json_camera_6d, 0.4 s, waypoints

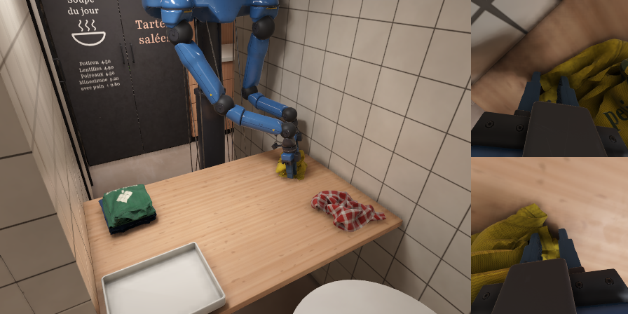R 273 82 1423, 16 90 41, -56 42 -71, 28. L 325 -20 1600, 22 88 42, -37 47 -80, 28. Base. Camera 829, 1 -86 -52
{"right": {"position": [0.273, 0.082, 1.423], "rotation": [0.814, 0.115, -0.570, -0.558, 0.424, -0.713], "gripper": 0.028}, "left": {"position": [0.325, -0.020, 1.600], "rotation": [0.903, -0.018, -0.428, -0.370, 0.473, -0.799], "gripper": 0.028}, "base": [0.000, 0.000, 0.000]}

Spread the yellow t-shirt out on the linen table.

{"right": {"position": [0.274, 0.082, 1.423], "rotation": [0.813, 0.114, -0.571, -0.560, 0.423, -0.713], "gripper": 0.028}, "left": {"position": [0.325, -0.016, 1.603], "rotation": [0.904, -0.013, -0.427, -0.369, 0.480, -0.796], "gripper": 0.029}, "base": [0.000, 0.000, 0.000]}
